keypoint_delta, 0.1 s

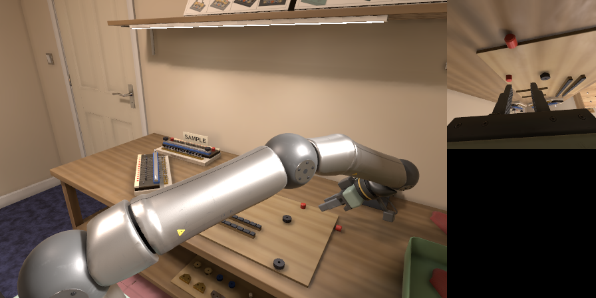R 314 463 684, -53 70 47, -66 0 -75, 32. Base. Camera 1343, 0 38 92, 100 0 0

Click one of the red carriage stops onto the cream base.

R500500501502501504496501497 B499456500
